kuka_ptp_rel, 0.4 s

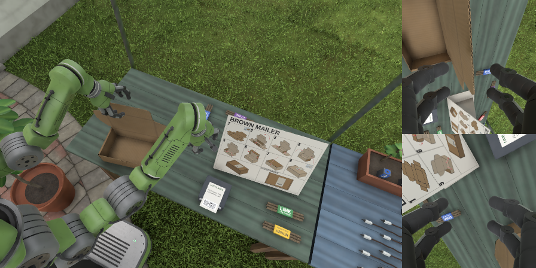R joints 21 10 62 55 57 -143 -120, 583 -392 297, 27 -9 -96, -87 41 -28, 51, tips 18 -34 147, 18 33 147, -18 33 147, -18 -33 147. L joints -28 7 66 62 52 -142 -95, 566 -42 341, 39 -15 -91, 92 10 38, 52, tips 18 34 146, 18 -34 147, -18 -34 147, -18 33 147. Torso joints 842. Base. Camera 201 -523 1079, 45 17 -88, 42 -91 3

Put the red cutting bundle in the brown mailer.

R: PTP_REL {A1 1.58, A2 5.98, A3 -2.61, A4 -3.91, A5 -0.01, A6 -0.10, A7 -3.50}
R: GRIP(55.9)
R: SET_thumb({thumb_x 0.0, thumb_y -1.3, thumb_z 0.0})
R: SET_index({index_x 0.0, index_y 2.1, index_z 0.0})
R: SET_middle({middle_x 0.0, middle_y 2.1, middle_z 0.0})
R: SET_ring({ring_x 0.0, ring_y -2.1, ring_z 0.0})
L: PTP_REL {A1 1.21, A2 9.58, A3 -6.28, A4 -5.83, A5 -0.16, A6 3.85, A7 -7.82}
L: GRIP(56.1)
L: SET_thumb({thumb_x 0.0, thumb_y 1.8, thumb_z 0.0})
L: SET_index({index_x 0.0, index_y -1.7, index_z 0.0})
L: SET_middle({middle_x 0.0, middle_y -1.6, middle_z 0.0})
L: SET_ring({ring_x 0.0, ring_y 1.1, ring_z 0.0})
